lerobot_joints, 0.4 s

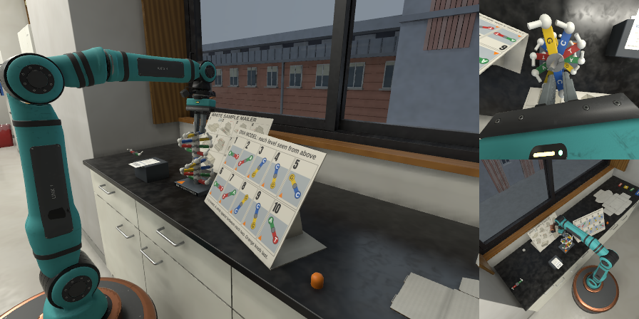R joints -9 -4 96 -3 97 -17, 580 66 1038, -16 -8 -98, -43 90 0, 15. Base. Camera 55 -887 1231, 58 76 -28, 79 -61 -1
{"j1.pos": -8.5, "j2.pos": -3.5, "j3.pos": 95.7, "j4.pos": -3.0, "j5.pos": 97.4, "j6.pos": -17.1, "grip.pos": 14, "forward.pos": 0.0, "left.pos": 0.0, "turn_left.pos": 0.0}

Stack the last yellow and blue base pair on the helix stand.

{"j1.pos": -8.6, "j2.pos": -3.5, "j3.pos": 95.6, "j4.pos": -3.0, "j5.pos": 97.6, "j6.pos": -17.1, "grip.pos": 33, "forward.pos": 0.0, "left.pos": 0.0, "turn_left.pos": 0.0}
